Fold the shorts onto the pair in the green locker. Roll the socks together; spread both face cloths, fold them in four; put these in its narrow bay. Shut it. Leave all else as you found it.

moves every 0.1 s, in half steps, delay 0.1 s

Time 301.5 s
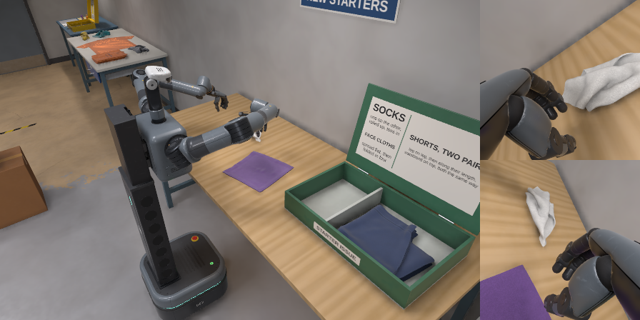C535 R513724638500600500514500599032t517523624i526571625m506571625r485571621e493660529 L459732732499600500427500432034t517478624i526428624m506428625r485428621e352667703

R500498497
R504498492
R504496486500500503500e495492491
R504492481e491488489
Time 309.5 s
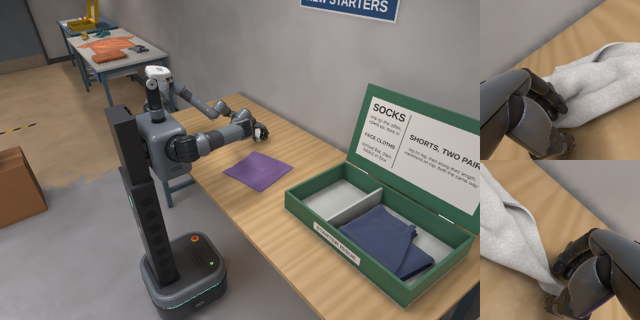C535 R515766695500600500584500555034t516522624i526572625m506572625r485573621e494695592 L482767732505600505433507426029t517476623i525431624m506431624r485431621e383676711

hold
R500500500
R500502500 L500502500
R500504500 L500502500
R500504500 L500504500
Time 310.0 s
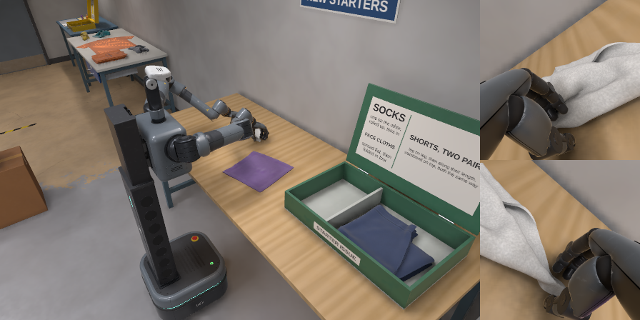C535 R515766695500600500584500555034t516522624i526572625m506572625r485573621e493695592 L482767732505600505433507426029t517476623i525431624m506431624r485431621e383676711

R500504500 L500504500
R500504500 L500504500
R500504500 L500504500
R502504499 L500504500m500501500
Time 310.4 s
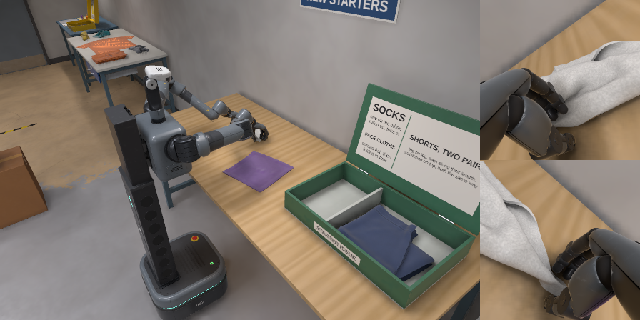C535 R515767695500600500584500555034t516522624i526572625m506572625r485573621e493695592 L482768732505600505433508426029t517476623i525431624m506431624r485431621e383676711

R502506499 L500504500
R500506500 Li500499500
Rt500502500i500498500m500497500r500497500 Lt500498500i500502500m500503500r500502500
R500506500t501507499i500496499m500498499r501493500 L500504500t500495499m500501500r500505500
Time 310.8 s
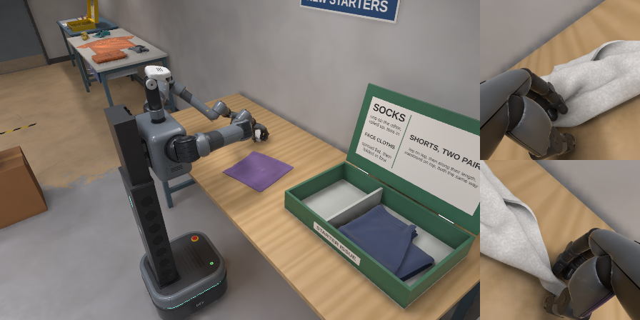C535 R515768695501600500584499555033t516522624i526572625m506572625r485573621e493696592 L482768732506600505433508426028t517476623i525431624m506431624r485431621e384676711

Rt501514497i499492498m500497499 Lt500498500i500501500m500502500r500502500
Rt502518496i499490498m500496499r500495500 L500504500t500495499i500502499r500504500
Rt502518495i499490498m500495499 L500506500t501489498i500506499m500504499r500503500
Rt503524491i499486496m500491498r500498500 Lt500501500i500501500m500501500r500501500
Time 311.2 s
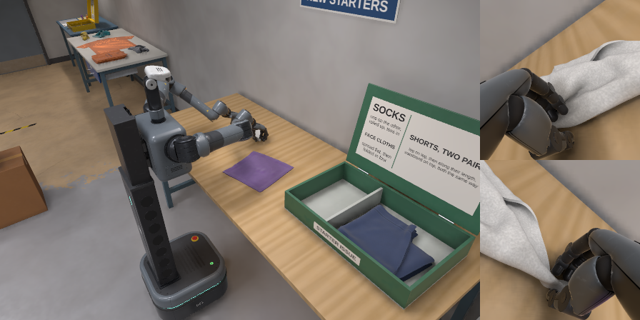C535 R515768695501600500584499555012t518537621i525563623m506567623r486565621e493696592 L482768732506600505433508426022t517471623i525433624m506433624r486435621e384677711

Rt501515494i499490497r500497500 Lt501493498i500504499m500503499r500502500
R497504500t500507498i499493499m500496500r500496500 Lt500504502i500500501m500501501r500499500
Rt500501500i500495499r500495500 Lt500497500i500502500m500501500r500502500
Rt500498501i500496500m500499501 Lt501488496i499507498m500504499r500502500
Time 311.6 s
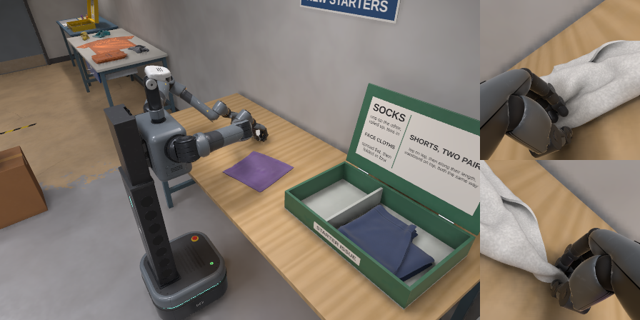C535 R515768695501600501584499555002t518543620i525560623m506562623r486562621e493696592 L482768732506600506433508426016t517467623i525436624m506434624r486437621e384677711

Rt500498501r500497500 Lt500501500i500502500m500503500r500501500
Rt499496502i500498500m500500501r500499500 Lt500500501m500501500r500502500
Rt499493502i500502500m500502500r500503500 L500506500t500495499i500504499m500502500r500502500
Rt499491503i500504501m500502501r500505500 Lt502483494i499508497m500504498r500503500
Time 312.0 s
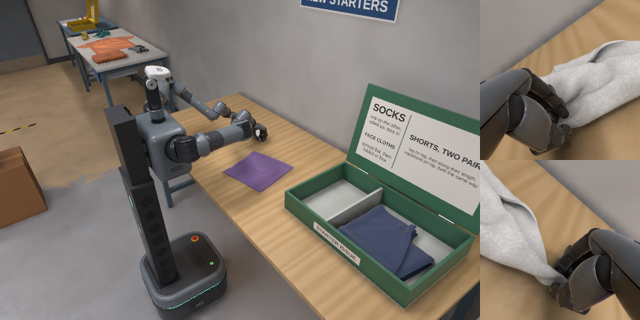C535 R515768695501600501584499554006t517538621i525560624m506561624r486558621e493696592 L482768732506600506433508426010t517464622i525439624m506437624r486439621e384677711

Rt500495502i500503501r500502500 Lt502482493i499510497m500506498
R500504500t500502500i500499500m500499500r500496500 Lt502484493i499511496m500506498r500502500
Rt501509498i500495499m500497499 Lt502484493
Rt501512496i499493498m500495499 Lt502485493m500504499r500501500
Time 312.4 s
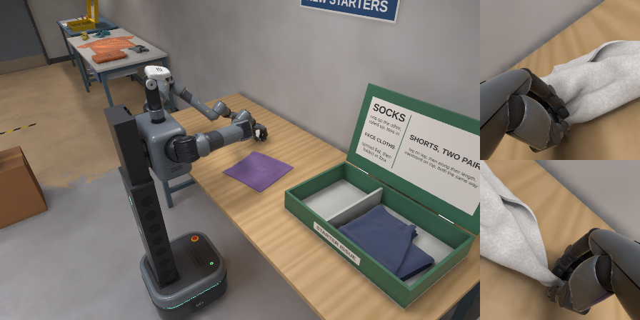C535 R515768695501600500584499555009t517536623i525561624m506562624r486559621e493696592 L482768732506600506433508426001t517458621i525440623m506440623r486442621e384677711

Rt502514495i499492498m500495499r500498500 Lt503482492i499513496m500505499r500501500
Rt503521491i499488496m500493498r500498500 Lt504477488i499516494m500507498
Rt503525488i499485494m500493497 Lt504473486i498519493m500508497r500501500
Rt505531482i498480491m500490495r500498500 Lt505470483i498521491m500509496r500501500
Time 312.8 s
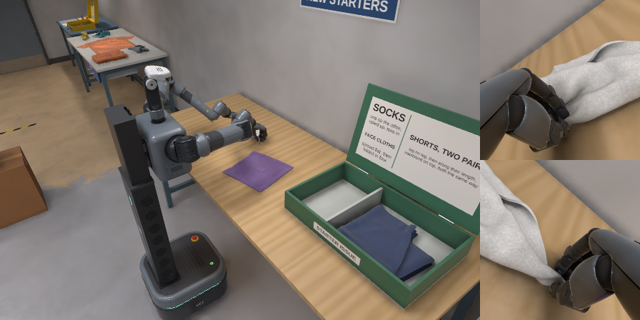C535 R515768695501600501584499555001t517541621i525558624m506558624r487556621e493696592 L482768732506600506433508426000t517457621i525440624m506441623r487443621e384677711

Rt505532482i498479491 Li498522490m500509496r500501500
R500506500t505531482m500489495 Lt505470482i498523490m500509496r500502500
Rt505531482r500499500 Lm500509496
Rt505532481i498478490r500499500
Rm500488495 Lt506470482
Rr500499500 Lm500509497
Li498524489
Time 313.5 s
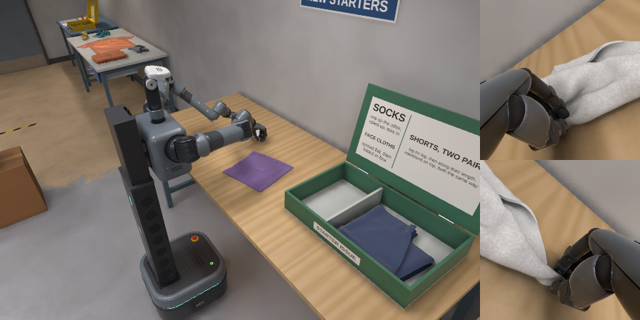C535 R515768695501600501584499555000t517543621i525558624m506558624r487554621e493696592 L482768732506600506433508426000t516455620i525440624m506443623r487446621e384677711

Lm500509496r500501500
L500508500t506470482i498525489
R500504500 Lt506477486m500508496
R500494500 L500494500498500501500r500501500
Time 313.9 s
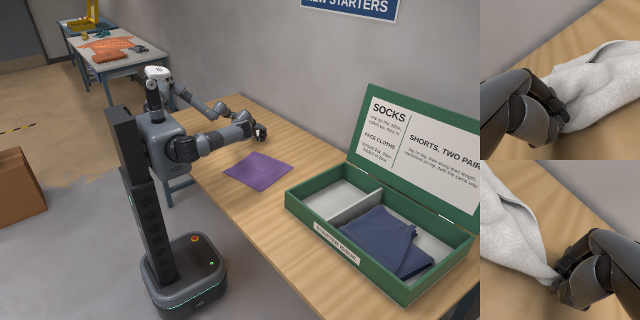C535 R515768695501600501584499555000t517543621i525558624m506558624r487553621e493696592 L482769732506600505433508426000t515448618i524446623m506445622r487446621e384677711

R500478500498500501500 L498480501498502504500
R503454500498500501500 L500460503498504504500
R502436499 L501440502497506503500m500509496
R500428497 L503430500497508503500t501513506i500496502m500498502r500501500
